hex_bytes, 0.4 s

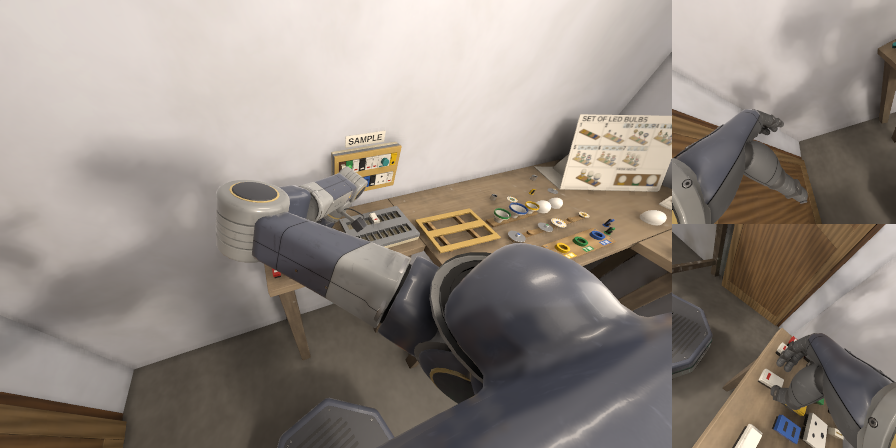R -61 528 402, 0 100 0, -90 0 -43, 30, tips 15 24 125, 24 69 125, 6 69 126, -10 40 66, -22 39 60. L -467 272 29, 0 100 0, 57 0 -82, 96, tips 15 12 123, 21 -106 124, 4 -106 125, -13 -107 122, -28 -104 102. Base. Head -35 45. Camera 586, 0 70 71, 100 0 0

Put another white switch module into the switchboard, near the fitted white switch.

7FF80B85580B807801B0C800800800800800800800800800800800800800800800800800800800800800000800800800800800800800800800800800800800800800800800800800800
